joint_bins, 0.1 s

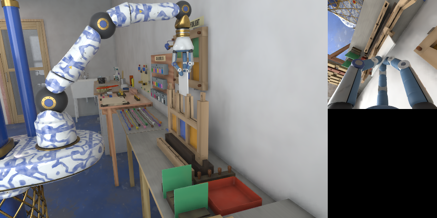R joints 1 32 2 54 0 93 0, 593 2 1196, 1 1 -100, 100 1 1, 0, tips 0 -10 146, 5 4 145, -5 4 146. Torso joints 565. Base. Camera 231 -914 1263, 27 94 -22, 96 -29 -4

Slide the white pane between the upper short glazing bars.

128 127 128 136 128 121 128 69 128 128 128 128 128 128 128 128 128 128 128 128 128
